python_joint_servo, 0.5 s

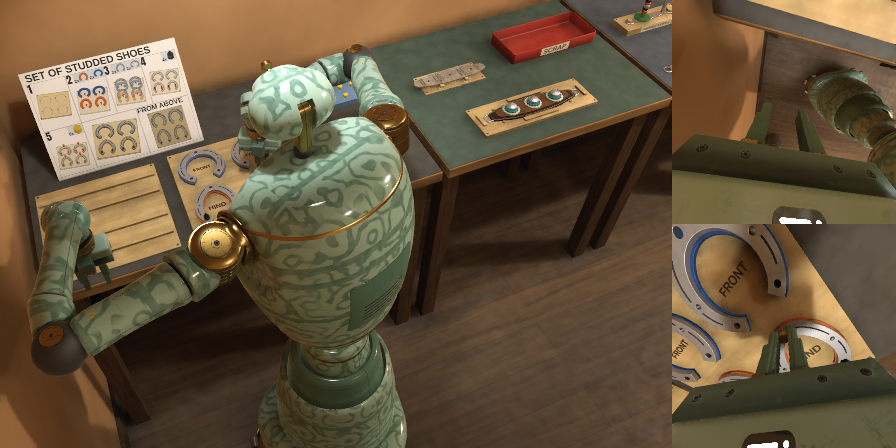R joints 90 40 -95 115 -131 100 97, 422 -147 43, 1 0 -100, -78 -62 -1, 13. L joints 118 90 -109 128 127 -111 52, 343 400 126, 0 0 -100, -38 -93 1, 35. Torso joints 313. Base. Camera -628 595 1303, 46 -45 -77, -70 -71 -1
right.servo_j([1.573, 0.694, -1.662, 2.015, -2.292, 1.747, 1.699])
right.gripper.move(0.013)
left.servo_j([2.067, 1.578, -1.902, 2.236, 2.220, -1.941, 0.900])
left.gripper.move(0.035)
torso.move(0.313)
base.move(0.000, 0.000, 0.000)

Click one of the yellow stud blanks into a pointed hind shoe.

right.servo_j([1.547, 0.691, -1.672, 2.004, -2.310, 1.726, 1.704])
right.gripper.move(0.000)
left.servo_j([2.067, 1.576, -1.902, 2.234, 2.220, -1.940, 0.900])
